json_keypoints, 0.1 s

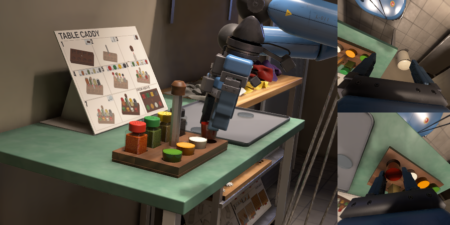R 371 -93 74, 14 10 -98, -58 82 0, 46. L 267 238 174, 17 2 -98, -12 99 0, 94. Base. Camera 46 1284 422, 30 -93 -23, -94 -32 8
{"right": {"points": [354.5, -104.6, 192.4, 390.3, -119.3, 74.2, 352.5, -65.8, 74.2]}, "left": {"points": [246.5, 235.2, 292.6, 260.2, 294.7, 174.6, 274.1, 181.6, 174.2]}, "base": [0.0, 0.0, 0.000]}

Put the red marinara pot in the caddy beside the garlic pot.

{"right": {"points": [354.6, -104.6, 190.3, 389.8, -118.5, 72.1, 353.2, -66.7, 72.2]}, "base": [0.1, 0.2, 0.000]}
